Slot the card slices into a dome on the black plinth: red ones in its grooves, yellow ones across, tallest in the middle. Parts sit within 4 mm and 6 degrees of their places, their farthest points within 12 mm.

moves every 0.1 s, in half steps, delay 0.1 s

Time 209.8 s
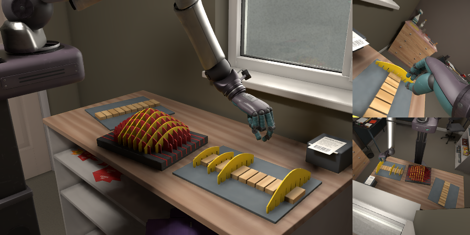C522 R563614495515598484570478432009t515535624i523559626m506559625r490540566l478539560e497495491

R578560429497504497500
R555568448
R530562471
R512542489
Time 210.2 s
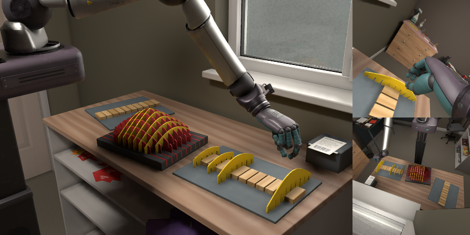C522 R577623482516597483568476431009t515535624i523559626m506559625r490540566l478539560e500509486

R500522497
hold
hold
hold
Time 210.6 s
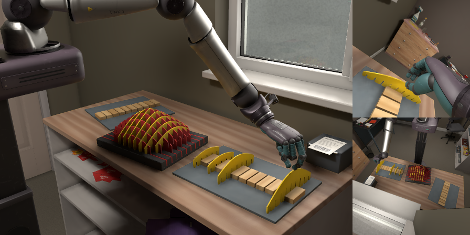C522 R579629481516597483568476431009t515535624i523559626m506559625r490540566l478539560e500515486

hold
hold
R497498503
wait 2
R496498501
hold
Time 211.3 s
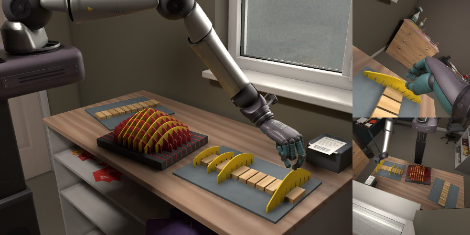C522 R579629481517597483568476431009t515535624i523559626m506559625r490540566l478539560e500515486

hold
hold
R499510499
R497522497500498497500
R497532497
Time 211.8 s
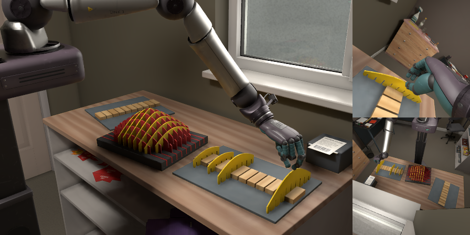C522 R579629481517597483568476431009t515535624i523559626m506559625r490540566l478539560e500515486

R496532498t500505500i500494500m501496500
R497524500
Rt500505500i500494500m500496501
Rt500505500i500495499m500495500
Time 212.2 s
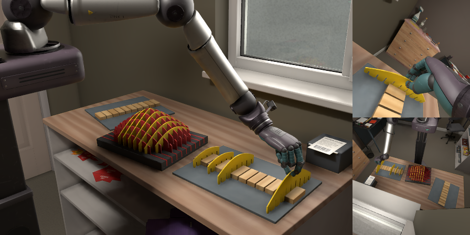C522 R579634481518597483569475432002t515538625i523555626m507556625r490540566l478539560e500520487

R497500500t500501500i500497499m500499500
Rt501507497i499496498m500498498l501500499
Rt501513495i498494497m499496497r500500497l501500497
Rt502515494i498492497m499494497
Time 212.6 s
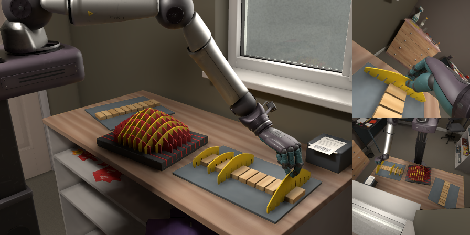C522 R579635481518597483569475432000t515539625i524554626m507554625r490540566l479539560e499521487

Rm499494497r500500497l501500497
R497492500i498491497r500500497l501501497
R497476500
R494450503r500500497l500500498
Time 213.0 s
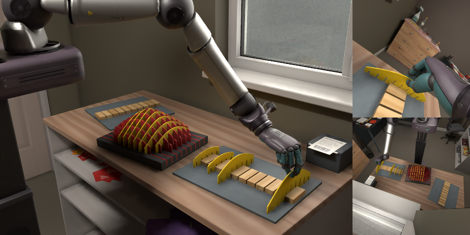C522 R579635481518597483569475432000t515541624i524554626m506554625r490540562l479539556e499521487

R487418510500500500500r500500497l500500498
R467404529501500501500e497402494
R441406551e490394507
R419422571501498501500t501513495r500501498l500501498
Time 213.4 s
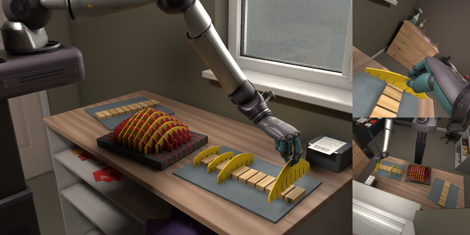C522 R577624483518597483569475431000t515540624i524553626m506554625r490540559l479540553e500509486

R404442585501498501500
R397458589501498504500
R393470593501498504500t502513495r499502499l500501499
R393476593
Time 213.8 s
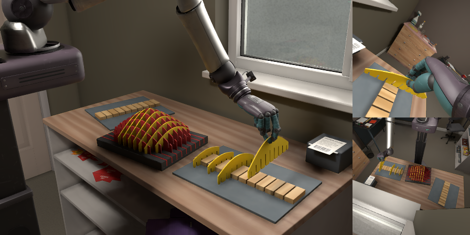C522 R563613496517597484570477432000t514540624i524553626m506554625r490540557l479541551e497494491

R391478595501498501500
R393478593503498503500
R391478592
R394476592501498504500
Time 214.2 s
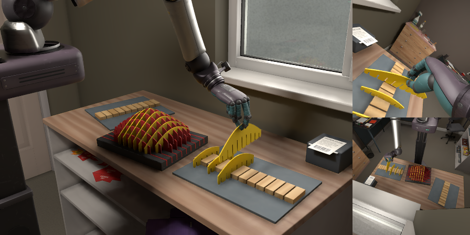C522 R545609512516598485571478433000t514540624i524553626m506554625r490542556l478541551e493488500

R393478593e477484552
R393478593501496501500e477488552
R393478593503496503500
R394478592
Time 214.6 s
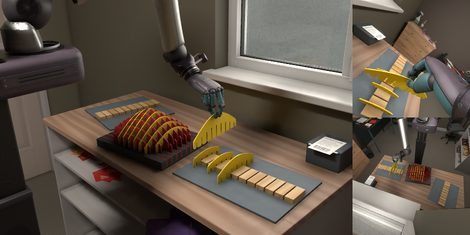C522 R527606528515598486572480433000t514540624i524553626m506554625r490542556l478541551e489484509

R394478592
R393478593503498503500
R393478593
R394478592503498503500
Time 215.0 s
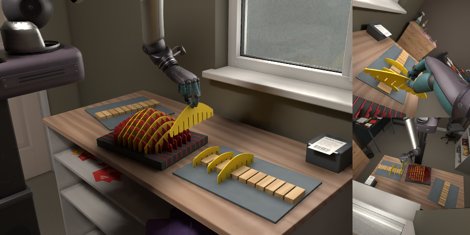C522 R509602543514598488573481434000t514540624i524553626m506554625r490542556l478541551e484483519

R394478592503498503500
R393478590
R393478590500498503500
R394478592500498503500e457520563
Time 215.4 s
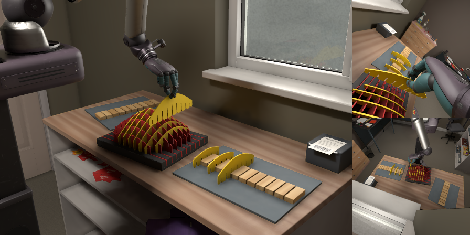C522 R491599560513599489574483435000t514540624i524553626m506554625r490542556l478541551e477483529

R394478592503496503500
R396482591
R396490591503498503500
R401510585503498503500
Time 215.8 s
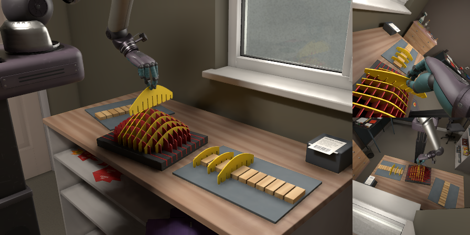C522 R474595576512599490575485436000t514540624i524553626m506554625r490542556l478541551e470486540

R415534573
R438548551501498501500
R465552527
R486540511
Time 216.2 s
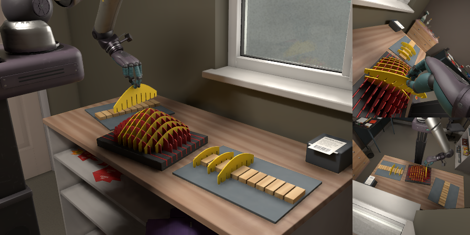C522 R458599589511599491576486437000t514540624i524553626m506554625r490542556l478541551e460494551

R496524501
hold
hold
hold
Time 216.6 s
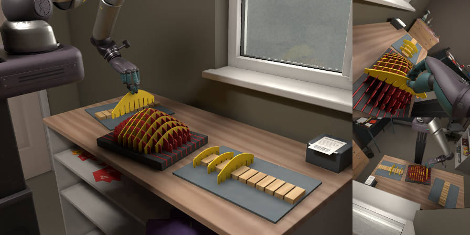C522 R457605591511599491576486437000t514540624i524553626m506554625r490542556l478541551e458498553

hold
hold
R502498496
R503498494
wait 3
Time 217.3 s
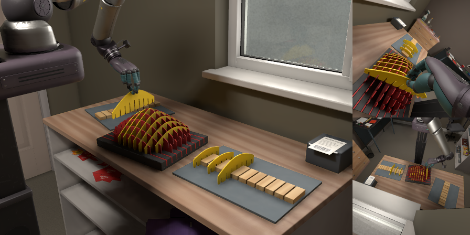C522 R457605590510599491576486437000t514540624i524553626m506554625r490542556l478541551e459498553

R499498496
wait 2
R499502496501504499500
R500508494502508496500
R499516493503510494500
R499524493503510494500
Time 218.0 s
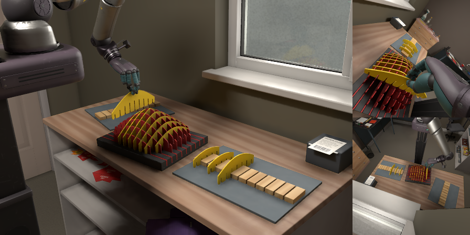C522 R457605590511599491575486435000t514540624i524553626m506554625r490542556l478541551e459499553

R499538496502508496500
R499552496
R500556497
R500554497
